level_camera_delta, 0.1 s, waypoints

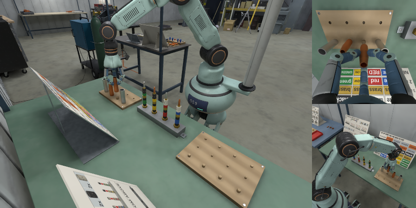R -213 373 760, -1 100 0, 26 0 -97, 19, tips 0 -18 146, 15 9 146, -15 9 146. Base. Camera 496, 1 56 83, 100 -2 0

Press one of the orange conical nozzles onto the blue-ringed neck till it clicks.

R541424467500499500486t500512494i485491491m514492492 B500499500
